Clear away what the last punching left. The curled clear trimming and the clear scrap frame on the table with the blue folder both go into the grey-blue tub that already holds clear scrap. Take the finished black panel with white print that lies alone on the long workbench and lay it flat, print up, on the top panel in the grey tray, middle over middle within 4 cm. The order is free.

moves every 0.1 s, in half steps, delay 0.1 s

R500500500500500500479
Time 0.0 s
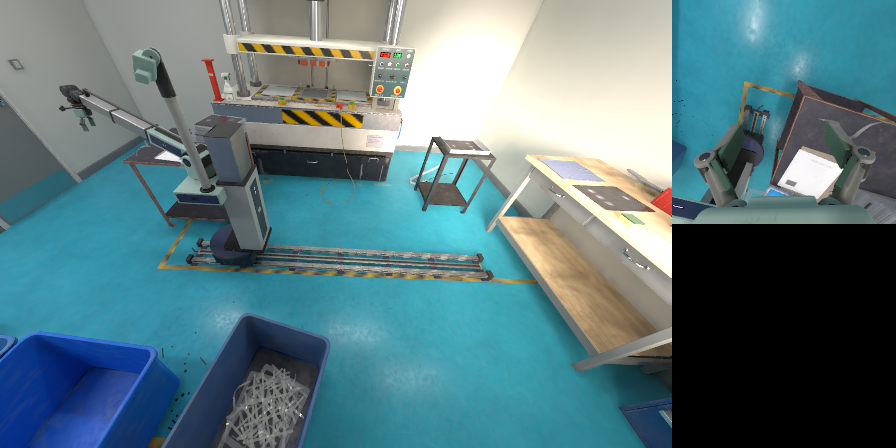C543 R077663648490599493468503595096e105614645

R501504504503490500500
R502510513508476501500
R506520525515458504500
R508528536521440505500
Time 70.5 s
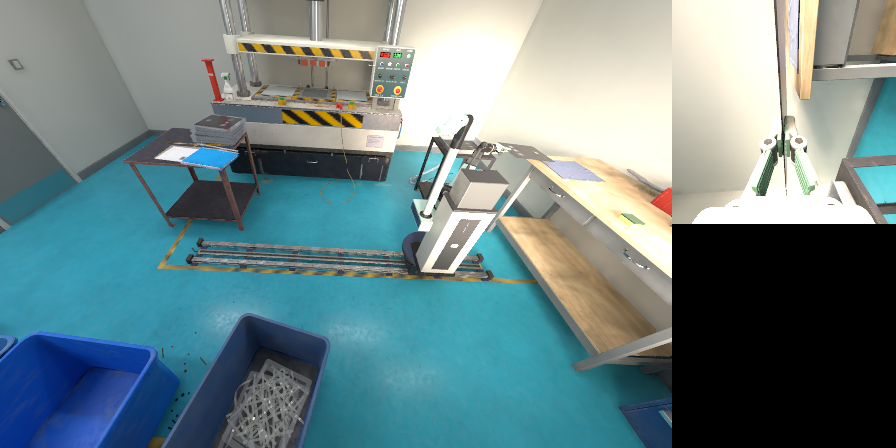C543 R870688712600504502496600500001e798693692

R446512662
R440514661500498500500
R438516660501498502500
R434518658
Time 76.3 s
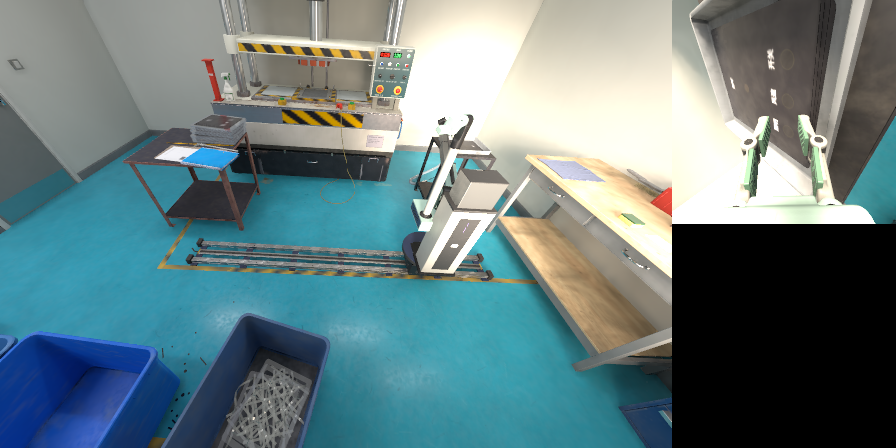C543 R808722840568573503427568497036e765686814

R462434498501500484500
R472450498502500489500
R484472499500500493500
hold
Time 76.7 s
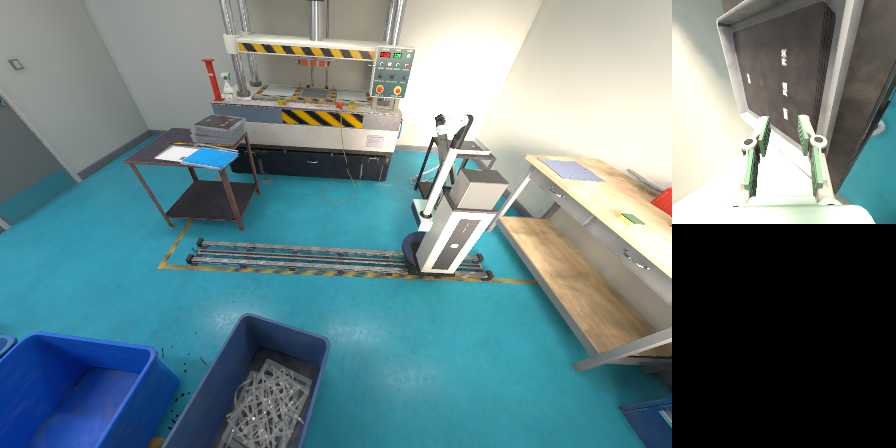C543 R802711839574567504433574497036e756678813

hold
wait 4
R501502502
hold
hold
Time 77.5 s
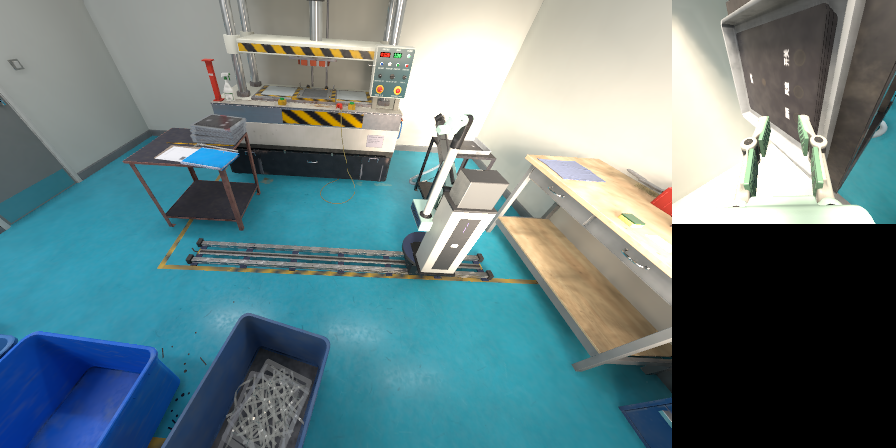C543 R802711840574567503433575497036e755679814

R500500500
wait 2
R484478499500500497540
R467456499501500492540
R446430497501500487540
R438418495501500484540
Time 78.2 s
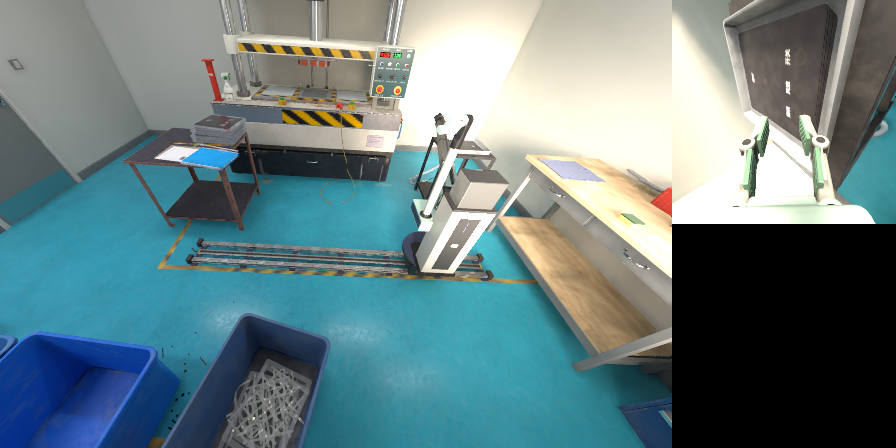C543 R798707839576565504435576497058e750675813

R443424496501500484525
R456440497501500487500
R473466500
R487482499
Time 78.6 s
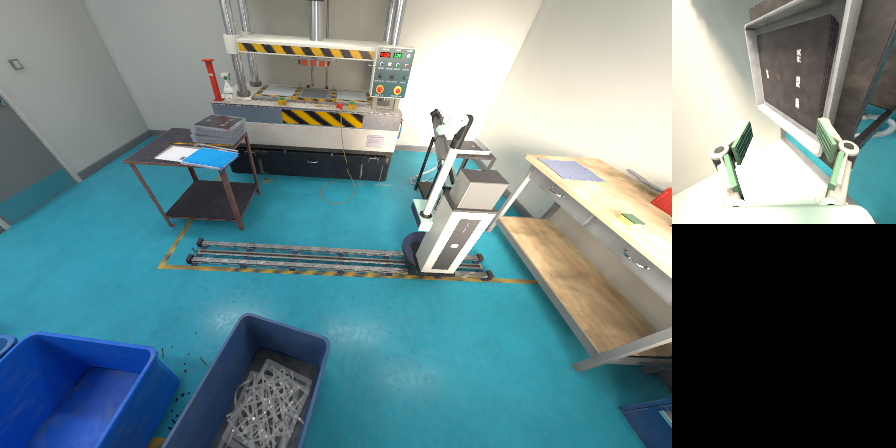C543 R790696839581559504441581498088e742669813

hold
hold
hold
hold
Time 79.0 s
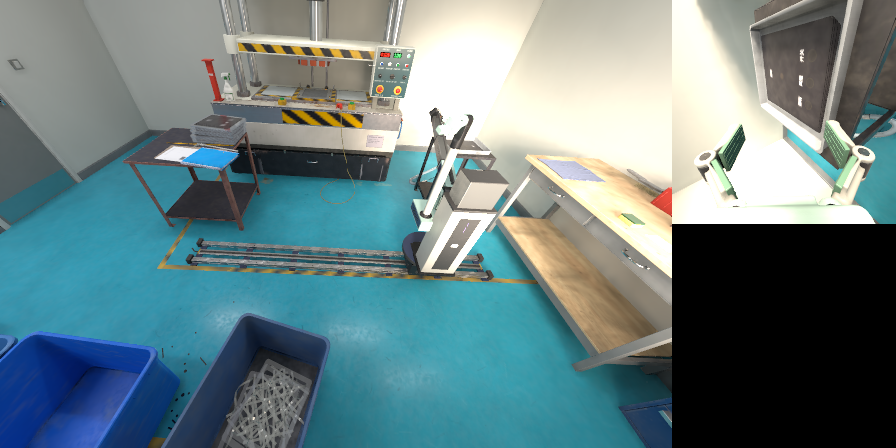C543 R788694839582558504442582498096e740667813

hold
hold
hold
hold
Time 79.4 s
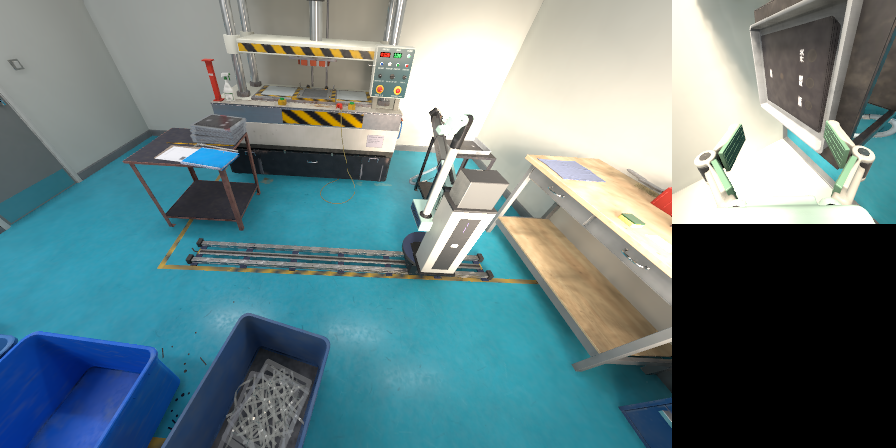C543 R788694839582558504442582498096e740667813

hold
hold
hold
hold
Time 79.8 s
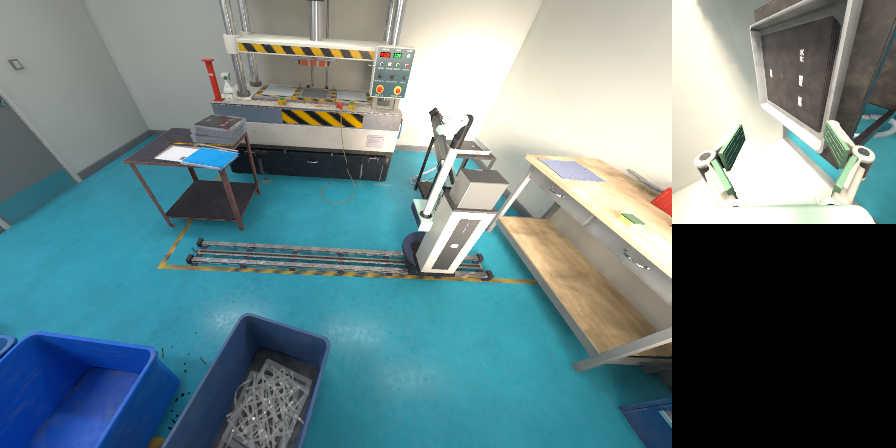C543 R788694839582558504442582498096e740667813

done
